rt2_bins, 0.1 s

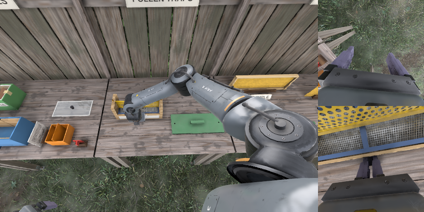R 516 -337 32, 15 -24 -96, -84 -54 0, 13. L 546 262 173, 0 0 -100, 0 100 0, 94. Head -59 59. Camera 195 -58 889, 26 -44 -86, -86 -51 0

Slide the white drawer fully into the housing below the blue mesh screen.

0 128 128 128 128 128 128 167 128 128 128 128 128 128 0 128 128
